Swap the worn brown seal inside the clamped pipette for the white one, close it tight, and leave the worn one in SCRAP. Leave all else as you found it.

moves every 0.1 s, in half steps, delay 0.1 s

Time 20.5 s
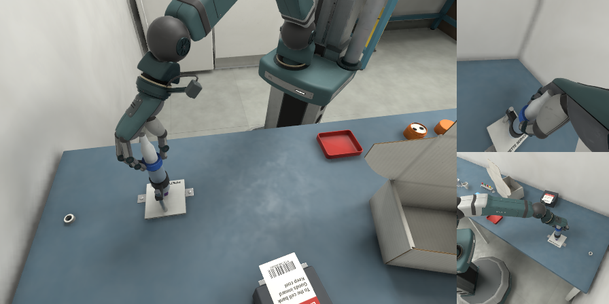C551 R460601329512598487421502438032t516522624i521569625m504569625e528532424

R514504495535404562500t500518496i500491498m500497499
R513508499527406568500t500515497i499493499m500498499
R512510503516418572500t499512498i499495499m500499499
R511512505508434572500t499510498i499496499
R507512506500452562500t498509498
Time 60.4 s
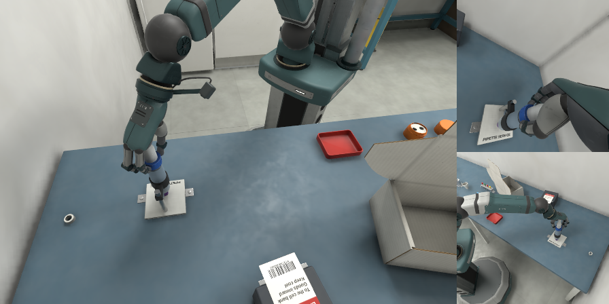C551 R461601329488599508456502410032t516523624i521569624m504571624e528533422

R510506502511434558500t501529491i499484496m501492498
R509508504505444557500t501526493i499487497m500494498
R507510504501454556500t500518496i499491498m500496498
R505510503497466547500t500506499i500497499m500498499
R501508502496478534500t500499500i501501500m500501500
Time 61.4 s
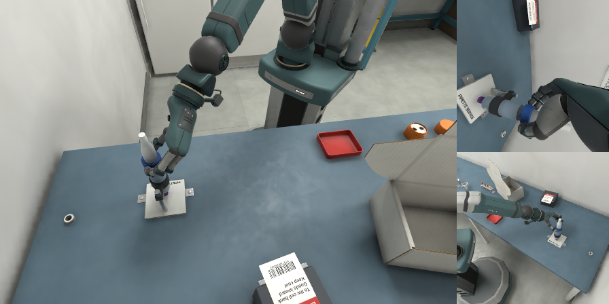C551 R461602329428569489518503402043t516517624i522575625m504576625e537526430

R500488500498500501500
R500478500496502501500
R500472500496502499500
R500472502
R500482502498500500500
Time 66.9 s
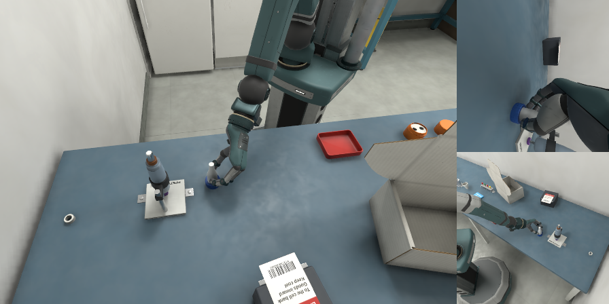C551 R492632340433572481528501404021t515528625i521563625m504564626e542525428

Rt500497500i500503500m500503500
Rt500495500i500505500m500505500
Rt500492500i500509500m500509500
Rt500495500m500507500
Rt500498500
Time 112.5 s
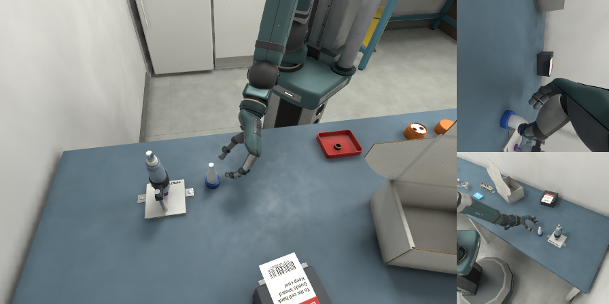C551 R500625342432568472538500407044t515517624i521576625m504576626e543519436

R468530488500506500500
R468530488t500505500i500495500m500494500
R475524492500504500500
R481518493t500505500i500495500m500494500
R490510498500502500500t500505500i500495500m500494500
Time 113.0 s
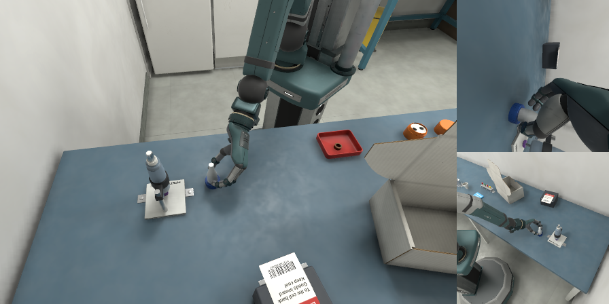C551 R492632339431568475534500406036t515521624i521572625m504571626e538523428

Rt500504500i500495500m500494500
Rt500504500i500494500m500494500
Rt500505500i500494500m500494500
Rt500505500i500494500m500494500
Rt500501500i500499500m500498499
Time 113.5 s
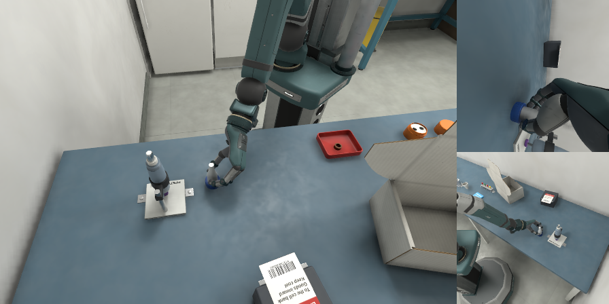C551 R491633339431568476533500406023t515526625i521564626m504563626e537524427

Rt500505499i500497499m500498499
Rt501510497i500495498m500497498
Rt501513497i500494498m500496498
Ri500494498
Rt500511497i500493498
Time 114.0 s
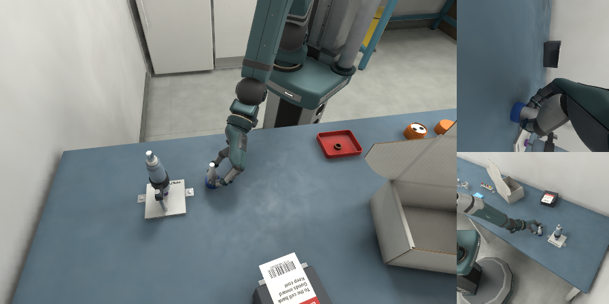C551 R491633339431568476533500406021t516527624i521564625m504562626e537524427

R500498500
R500488500
R500472500
R496448499
R492428498
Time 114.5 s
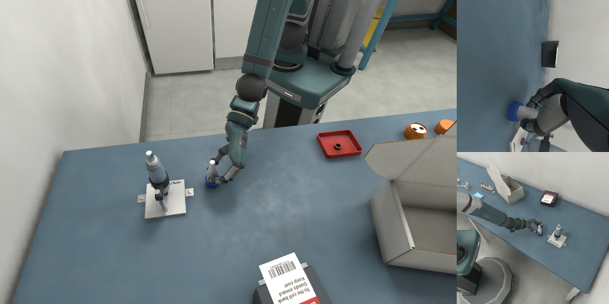C551 R491629339431568476533500406021t515527624i521564625m504562626e538523429

R481412493500504498500
R469402491500506498500
R460398486500508498500
R458398486500508498500
R452400485500508498500
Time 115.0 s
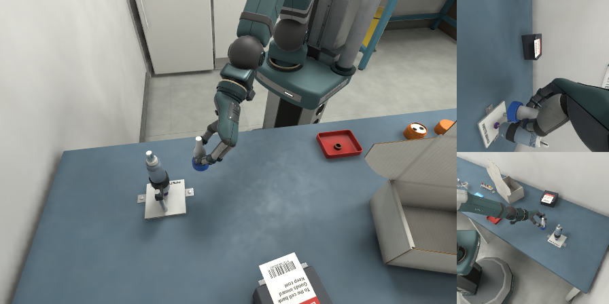C551 R485607337431569478530500405021t515527624i521564625m504562626e543518440

R446404483500510498500
R435418479501510496500
R428434475501512496500
R427460477500510498500
R439482481500508498500
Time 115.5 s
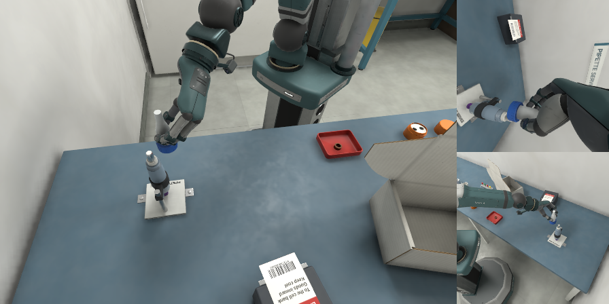C551 R470583332432572485521500402021t515527624i521564625m504562626e540518440

R462504489500506498500
R481516495
R494514501
hold
hold
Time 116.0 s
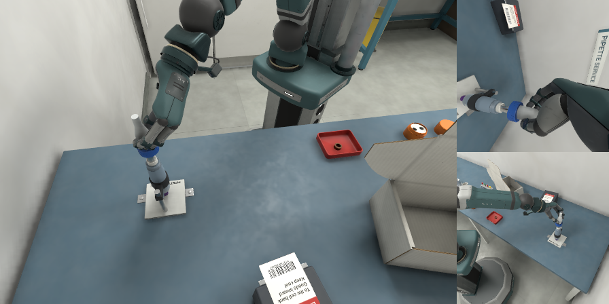C551 R461584329432573489517500401021t515527624i521564625m504562626e536521435

Rt501510498i499493498
hold
R500506500498500501500
R500512502495500503500
R500524502495500503500
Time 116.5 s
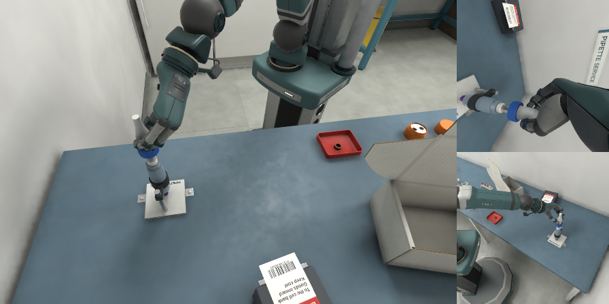C551 R461585329432572488517499401021t515527624i521564625m504562626e536521435

R500534502
R498536500
R500532500
R500524500
R500518500t501508498i500495498m500497499
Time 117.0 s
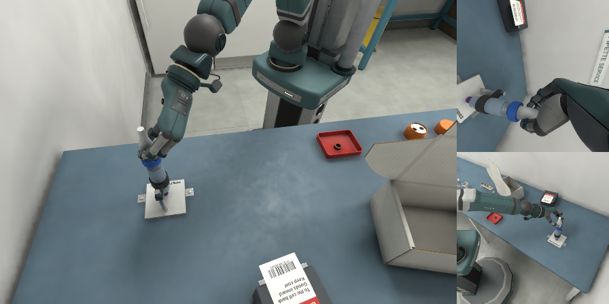C551 R461592330431571487516498401021t515527624i521564625m504562626e535521434

R500514500t500503500i500498500m500499500
R500510500t500499500i500501500m500501500
R500506500t500497500i500503500m500503500
Rt500495500i500505500m500505500
Rt500487500i500514500m500516500
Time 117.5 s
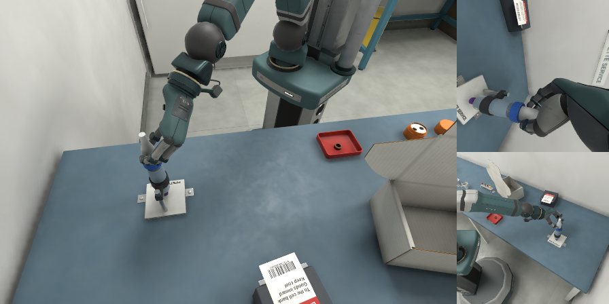C551 R461595329431571487516498401025t515525625i521565625m504564626e534522433

Rt500491500i500512500m500513500
Rt500495500
Ri500502500
hold
R500502500500498502500
R502506500501498502500
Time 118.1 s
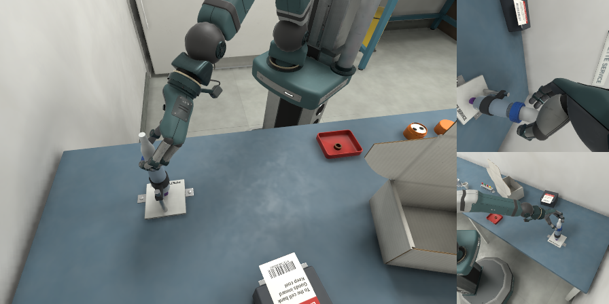C551 R461595329431571487516498401049t515515625i521578626m504578626e534522433

R502514500503498503500
R502520500503496503500
R502522500503496505500
R502520500503496505500t500506500i500495500m500494500
R502514500503496503500
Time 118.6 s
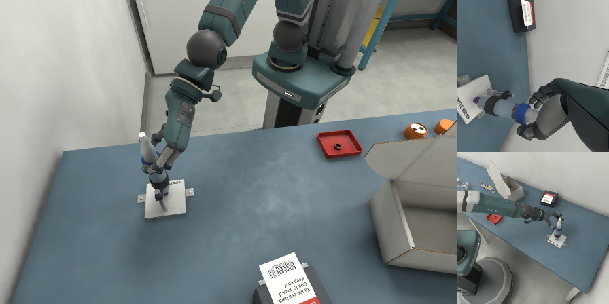C551 R461599329429569486519501402049t515515625i521578626m504578626e534523431

R502510500t500506500i500495500m500494500
Rt500501500i500495500m500496500
R500502500t501508499i500495499m500498499
Rt502519496i500490498m501495498
Rt502527492i500485496m501492497
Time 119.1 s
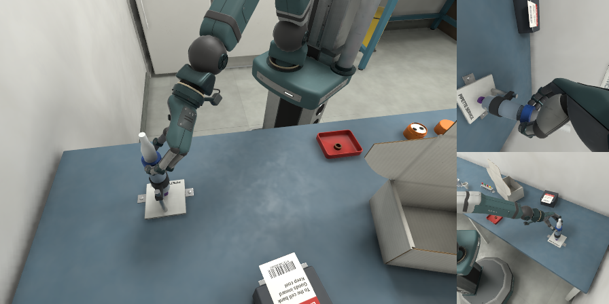C551 R462602330428568486521503402035t515520625i521570625m504571625e533523431

R500500500500502498500t502523494i499488497m500493498
R499498498504510482500i499486496m500491497
R495496495506522465500t501520495i499487497m500492498
R491494494502540447500t502517496i500490498m500493498
R487492493499556434500t501515497i500491498m500494499
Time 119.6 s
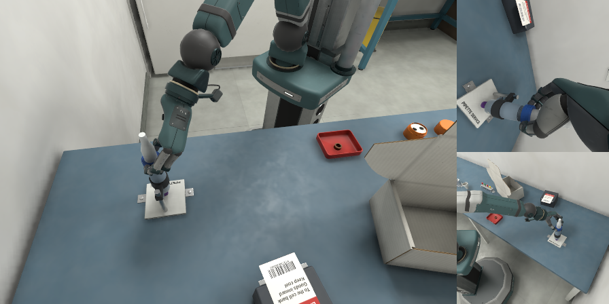C551 R461602330437577494513503401033t515522624i521570625m504570625e532524429

R485492492492572430500t501513497i500493498m500495499
R484494496482586430500t501511498i500494499m501496500
R485496501472594436500t501510498i499495499
R486498505462596444500i499496499m500497499
R489498510452596452500t501509498
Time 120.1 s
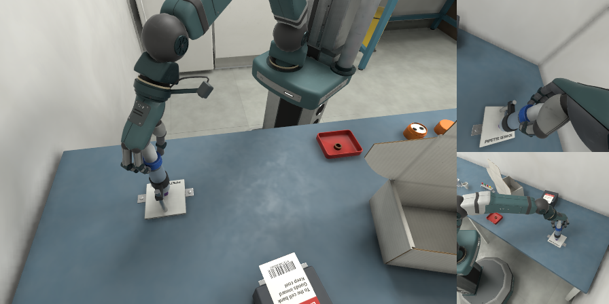C551 R460601329501600501440502420033t514521624i521569625m504570625e525529423

R493500513442592458500t502508498i500497499m500498499
R497504514436580464500t502509498i500496499
R498504516434566474500t502513498i500494499m501496500
R501504515443546482500t503516497i499492498m500495499
R502504511457530490500t502514497m500495499
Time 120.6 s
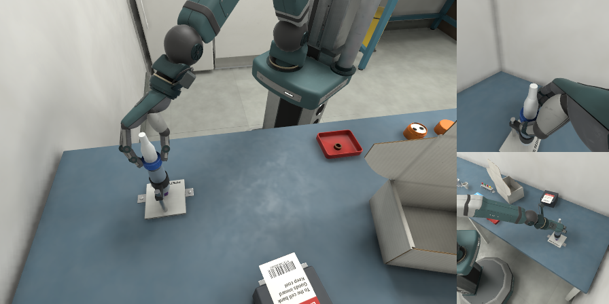C551 R460601330514580441402502479034t514522624i521570625m504571625e529524432

R500500502490506498500t501504499i500497499m500498499
R499496496526484504500t500498500i500501500m500501500
R498494489552462514500t500497500i500503500m500504500
R501494486565444521500t499496500i500505500m500505500
R504494484567426530500m500504500
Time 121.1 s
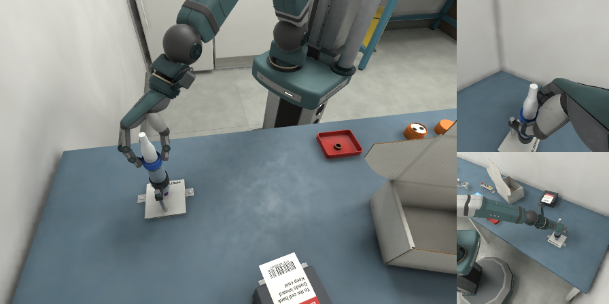C551 R459601330515584448404501474038t515519624i521571625m504572625e529524431

R506496485561414539500i500503500m500503500
R509498488551408547500t500499500i500502500
R514500491543404553500t501500500
R517504498533406559500i500501500m500501501
R516504502523410567500
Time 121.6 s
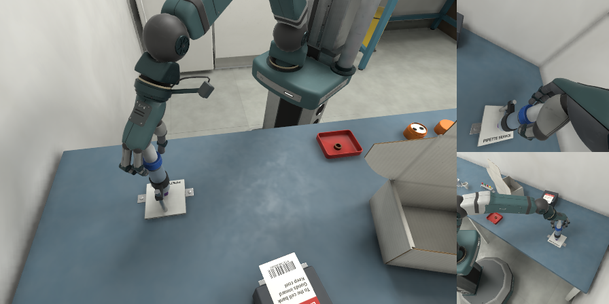C551 R460601329488599507458502409045t515516624i521576625m504577625e525529423

R514506503512420571500
R513506505504434571500t500505500i500495500m500495500
R511508507498452561500
R507506506496470544500t500505500i500495500m500494500
R500500500500494508500t501500500i499500500m500499500
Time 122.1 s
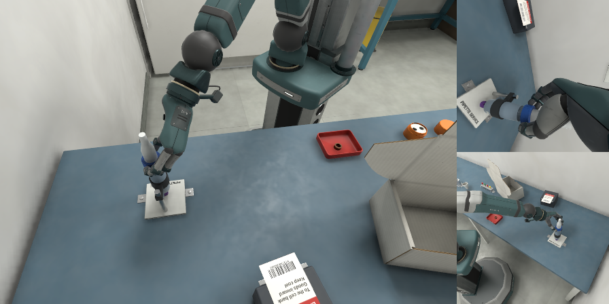C551 R462602330433573490517502401038t515520624i521572625m504573625e532524430

R495496497504518472500t501509499i500495499m500498499
R491494494504540448500t501522495i499487497m501494498
R489492493499556434500t503533489i499480494m501490496
R487494493492574428500t503530490
R484494496482586430500t503529491m500490498
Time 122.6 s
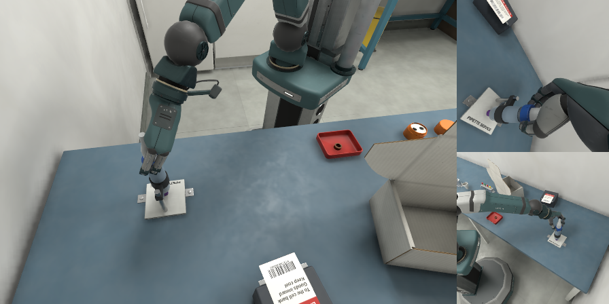C551 R461601329463593506487502401032t515523624i521570625m504570624e529526426

R485494501472594436500t503526493i500483496m500492499
R487496503462596442500t502523494i500486497m500494500
R490498508452596450500t502518495i500490497m500495499
R493500513442592458500t501513497i499493498m500497499
R497502514436580466500t502510498i499495499m501498500
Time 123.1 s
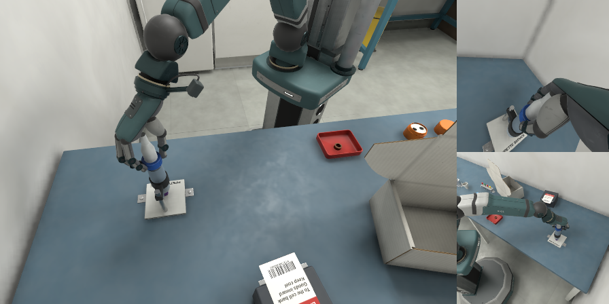C551 R460601329513598486421502438032t515522624i521569625m504570625e525528426

R499504514432566474500t502508498i500496499m501499500
R499504514441548482500t502508499i500496499
R500502510457530490500t502506499i500497499
R500498502492506498500t500502500i499499500m500499500
R499496496526484504500t500499500i499501500m500501500
